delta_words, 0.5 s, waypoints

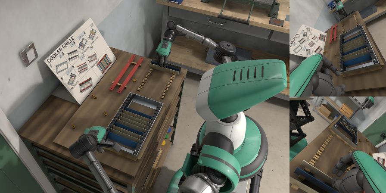R 126 1004 1130, -4 100 -9, -40 -10 -91, 7, tips 15 36 124, 24 58 125, 6 58 125, -10 40 66, -22 39 59. L -156 880 512, 2 100 5, -8 6 -100, 12, tips 15 -28 124, 15 -66 126, 7 -44 74, -10 -40 66, -21 -39 60. Base. Camera 1080, 1 75 66, 100 -1 0

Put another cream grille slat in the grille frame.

R left 1 down 18 tipleft 1 open 1t500500500i500499500m500499500r500499499l500500500 L right 0 open 1t500500500i500500500m500500500r500500500l500500500 B500500500
